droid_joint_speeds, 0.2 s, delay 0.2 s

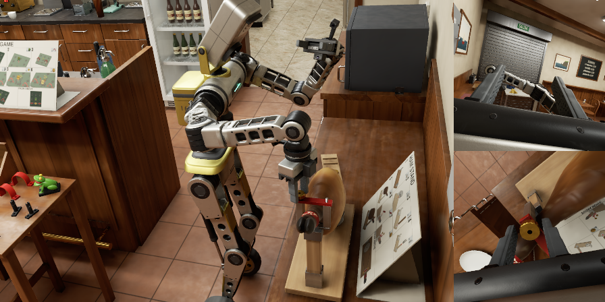R joints 129 66 -117 62 -80 104 -163, 436 -538 370, 1 1 -100, 40 92 1, 38. L joints 63 -2 -22 91 117 -56 144, 403 -86 620, -25 -88 40, -96 28 1, 70. Torso joints 471. Base. Camera 616 -1496 1122, -31 79 -53, 95 29 -11

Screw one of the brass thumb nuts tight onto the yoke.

[-0.02, 0.02, 0.05, 0.03, -0.03, -0.01, 2.01, 1.00, 0.00, 0.00, 0.00, 0.00, 0.00, 0.00, 0.00, 0.37, 0.000, 0.000, 0.000, 0.00]
